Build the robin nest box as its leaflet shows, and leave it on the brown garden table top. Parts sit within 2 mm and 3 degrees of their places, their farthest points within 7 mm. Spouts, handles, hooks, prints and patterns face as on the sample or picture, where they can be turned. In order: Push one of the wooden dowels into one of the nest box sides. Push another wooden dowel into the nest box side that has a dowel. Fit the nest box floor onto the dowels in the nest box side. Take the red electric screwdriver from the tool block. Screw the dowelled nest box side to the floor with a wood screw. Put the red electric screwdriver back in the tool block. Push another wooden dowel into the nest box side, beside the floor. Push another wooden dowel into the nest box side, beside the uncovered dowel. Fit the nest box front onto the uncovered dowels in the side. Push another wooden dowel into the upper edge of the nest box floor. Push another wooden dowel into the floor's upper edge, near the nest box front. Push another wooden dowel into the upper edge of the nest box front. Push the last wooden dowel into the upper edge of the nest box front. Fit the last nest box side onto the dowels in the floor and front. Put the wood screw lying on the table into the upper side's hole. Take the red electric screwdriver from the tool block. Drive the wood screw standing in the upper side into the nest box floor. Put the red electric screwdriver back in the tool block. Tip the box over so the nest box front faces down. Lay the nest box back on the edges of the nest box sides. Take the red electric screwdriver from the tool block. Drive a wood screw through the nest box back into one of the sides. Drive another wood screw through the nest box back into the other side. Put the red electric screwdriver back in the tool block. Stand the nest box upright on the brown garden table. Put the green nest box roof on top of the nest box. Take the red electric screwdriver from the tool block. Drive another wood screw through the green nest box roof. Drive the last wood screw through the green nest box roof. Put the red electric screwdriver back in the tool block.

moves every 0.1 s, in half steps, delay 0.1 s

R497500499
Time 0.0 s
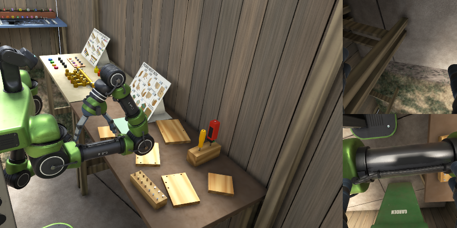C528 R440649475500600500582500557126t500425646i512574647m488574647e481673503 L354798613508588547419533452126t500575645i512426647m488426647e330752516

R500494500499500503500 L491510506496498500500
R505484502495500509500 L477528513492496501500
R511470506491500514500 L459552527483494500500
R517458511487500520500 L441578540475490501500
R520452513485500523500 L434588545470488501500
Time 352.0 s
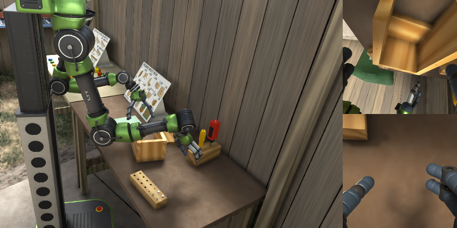C528 R543694515547588504566468432069t500456646i512543646m488542646e444660497 L478686584523577440586512549125t500572645i512430647m488430647e364658600

R509486546484430470500 L583478596515432537500
R510482548484432470500 L585492596515432537500
R508482548484432470500 L584504594515432539500
R505482550483432472500 L584512594513432540500
R501484551483430472500 L584522594513432540500
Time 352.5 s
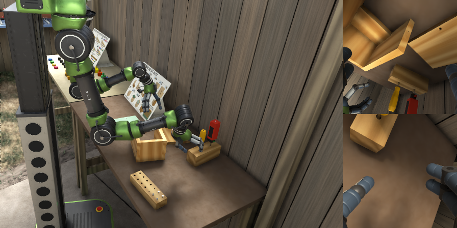C528 R545691524559579520580448470069t500456646i512543646m488542646e443660498 L494684603525587458552525582125t500572645i512430647m488430647e389663602

R497484553482430475500 L587532595515432537500
R493484552480430476500 L586548593515434537500
R488484552480430478500 L584562594515434537500
R484486552479430478500 L581578591515436537500
R479490551479428480500 L575590587514440535500
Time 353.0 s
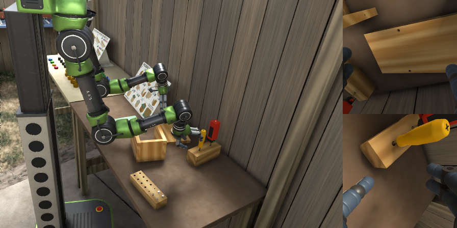C528 R544689534558572538574434514069t500456646i512543646m488542646e443660500 L510693622516595474504525597125t500572645i512430647m488430647e416660606

R476492548478428483500 L562596570511452528500
R471494548479428485500 L544594552508464520500
R468496545478428487500 L525582531507478512500
R464498544478428487500 L508566516
R465498542476428488500 L500544506
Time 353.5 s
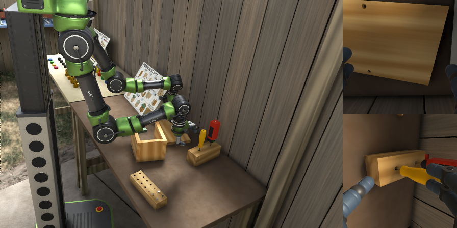C528 R538688545542573554546432557069t500456646i512543646m488542646e443660502 L521711634505598483473517595125t500572645i512430647m488430647e437652611

R469500540478428487500
R474500538477428485500
R480500538479428485500
R485500538480428482500
R487502537480430482500
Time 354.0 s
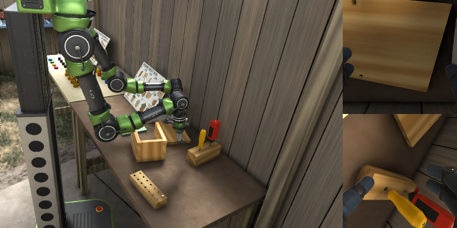C528 R533688552525578558510438578069t500456646i512543646m488542646e444660504 L521715635505599484473517595125t500572645i512430647m488430647e438651611

R488504535479430480500
R489506532477430481500
R491508532477430481500
R493510531477428481500
R496512529477430481500
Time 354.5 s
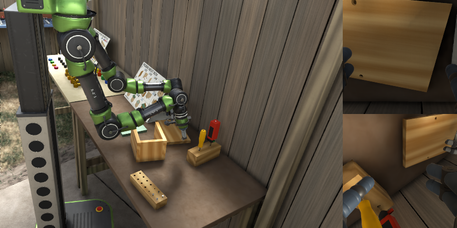C528 R531689558508584554465451580069t500456646i512543646m488542646e445659507 L521715635505599484473517595125t500572645i512430647m488430647e437651611

R496512529477428481500
R500514528477430481500
R500516528476430484500
R502520527476430484500
R503522529476430484500
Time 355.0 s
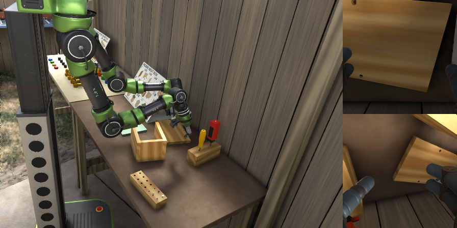C528 R531692564496591542426469560069t500456646i512543646m488542646e446658510 L521715635505599484473517595125t500572645i512430647m488430647e437651611

R505524530477430481500
R509526533477428481500
R509528535480428482500
R511532539480428482500
R512536541480428482500
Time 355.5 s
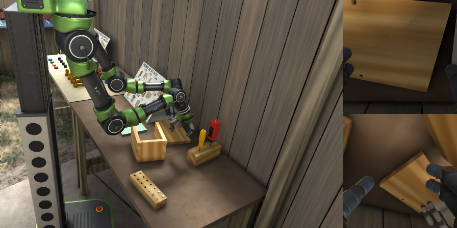C528 R532698570491597524404485522069t500456646i512543646m488542646e448657514 L521715635505599484473517595125t500572645i512430647m488430647e437651611

R513540544482428481500
R513544549485428482500
R512550551486430482500
R508556548490440485500
R505564541493452488500
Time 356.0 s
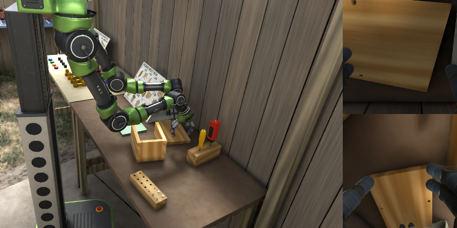C528 R535706579495599509403497476069t500456646i512543646m488542646e450655518 L521715635505599484473517595125t500572645i512430647m488430647e437651611

R502564527496468491500
R501558513
R500538504
R498522501502498499500
R497508499
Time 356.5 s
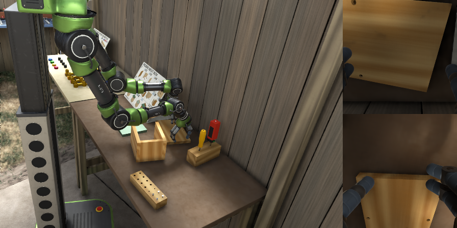C528 R536717583498600506409501459069t500456646i512543646m488542646e452654520 L521715635505599484473517595125t500572645i512430647m488430647e437651611

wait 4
L499498498
hold
L499498496
hold
hold
hold
R497514499 L495514498
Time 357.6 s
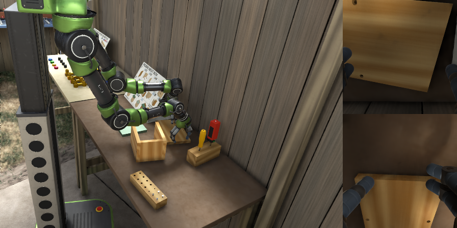C528 R536718583498600507409501459069t500456646i512543646m488542646e452654520 L521715635505599484473517595125t500572645i512430647m488430647e437651611

R495528498 L492530497498500501500
R495538498500502500500 L491540495
R495538498 L494540496
R497532497 L497534497
R497526497 L497526499
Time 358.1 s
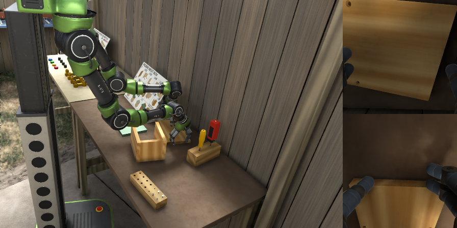C528 R535723583498600507408501460069t500456646i512543646m488542646e452654520 L520720634504598483473518595125t500572645i512430647m488430647e437651611

R497516499 L497516499
R498508501
R497502503 L498502494
R496500506 L501500491
R495498509 L501498487
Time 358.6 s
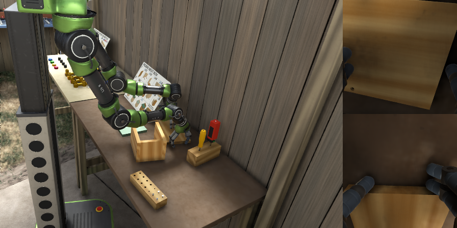C528 R535726583498600507408501460069t500456646i512543646m488542646e452654521 L520723634505598483473518595125t500572645i512430647m488430647e438651611

R495498510 L501498487
R495498510 L501498487
R495498510 L501498487
R494498511 L501498487
R494498511t500499500 L501498487t500497501
